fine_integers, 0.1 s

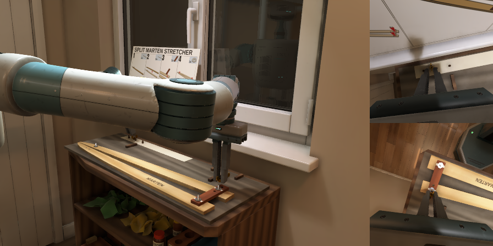R 567 -479 68, 0 0 -100, -20 98 0, 12. L 689 120 56, 34 -2 -94, -5 -100 0, 16. Base. Camera -118 -1000 453, 69 68 -25, 70 -71 1
56703,-47898,6828,-3154,31228,-23,1188,68877,12004,5650,30849,-839,5463,1572,0,0,0

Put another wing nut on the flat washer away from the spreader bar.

55804,-48114,6486,-4992,30991,3,35,69174,11914,4185,30840,-915,5462,1572,4,-8,1
